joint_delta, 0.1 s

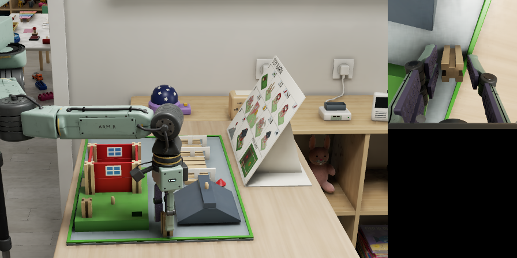R joints 68 94 -88 69 93 -94 -24, 752 -346 50, 0 0 -100, 43 -90 0, 38. Torso joints 605. Base. Camera 971 -1671 815, -11 92 -37, 99 13 2

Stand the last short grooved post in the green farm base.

R500500500500500500495462 B500500500
